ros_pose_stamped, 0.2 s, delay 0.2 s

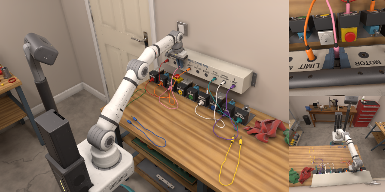R 797 70 195, 17 -1 -98, 3 100 0, 11. Base. Camera -434 -910 1110, 54 60 -59, 69 -71 -9
pose: {position: {x: 0.7974, y: 0.0703, z: 0.1955}, orientation: {x: 0.015, y: 0.996, z: -0.004, w: 0.087}}
gripper: {position: 0.0115}
base: {forward: 0.0000, left: 0.0000, turn_left: 0.000}

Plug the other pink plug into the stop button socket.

pose: {position: {x: 0.7947, y: 0.0713, z: 0.1961}, orientation: {x: 0.012, y: 0.996, z: -0.003, w: 0.083}}
gripper: {position: 0.0305}
base: {forward: -0.0002, left: 0.0000, turn_left: 0.000}
